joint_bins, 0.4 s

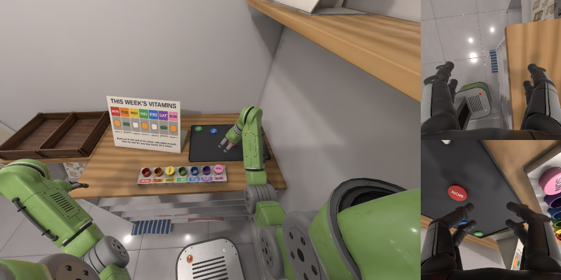R joints 8 4 44 79 139 147 -12, 567 -192 98, 25 25 -94, -69 72 1, 57, tips 19 -37 146, 18 36 147, -18 36 147, -18 -37 146. L joints 40 -24 81 66 117 139 -114, 383 503 114, 8 27 -96, 96 -29 0, 126, tips 18 74 147, 18 -74 147, -18 -74 147, -18 74 147. Torso joints 712. Base. Camera 108 -14 695, 64 -12 -76, -19 -98 0

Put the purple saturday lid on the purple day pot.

140 182 85 103 145 77 213 117 128 128 128 128 128 128 128 128 128 128 128 128 128 127 128 129 128 128 128 255 128 128 128 128 128 128 128 128 128 128 128 128 128 128 128 128
